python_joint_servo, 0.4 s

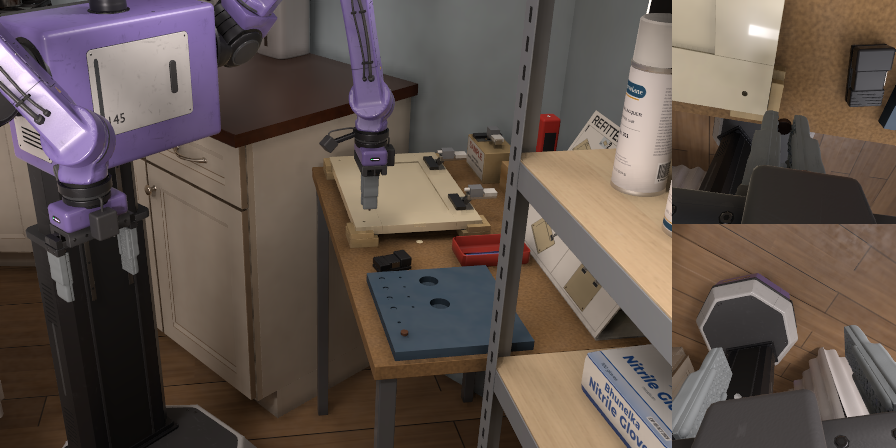R joints 166 28 5 140 118 44 -149, 340 -250 981, 0 0 -100, -1 -100 0, 94. L joints 147 15 -22 134 5 -12 24, 322 372 886, 0 -1 -100, 77 -64 1, 11. Torso joints 785. Base. Camera 1246 -756 1548, -60 67 -44, 74 67 1
right.servo_j([2.891, 0.495, 0.085, 2.448, 2.053, 0.771, -2.604])
right.gripper.move(0.094)
left.servo_j([2.572, 0.266, -0.389, 2.339, 0.090, -0.206, 0.427])
left.gripper.move(0.011)
torso.move(0.785)
base.move(0.000, 0.000, 0.000)

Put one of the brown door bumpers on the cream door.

right.servo_j([2.892, 0.495, 0.083, 2.448, 2.052, 0.770, -2.604])
left.servo_j([2.506, 0.386, -0.471, 2.344, 0.006, -0.083, 0.321])
left.gripper.move(0.008)
